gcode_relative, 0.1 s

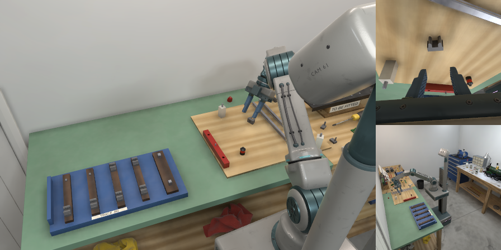R 596 -165 75, -16 51 -85, -95 -32 -1, 42. Camera -251 472 846, 72 -30 -63, -40 -92 -1

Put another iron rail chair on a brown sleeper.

G91 G1 X1.6 Y-5.1 Z0.5 A3.5 B1.1 C0.1 S42.0
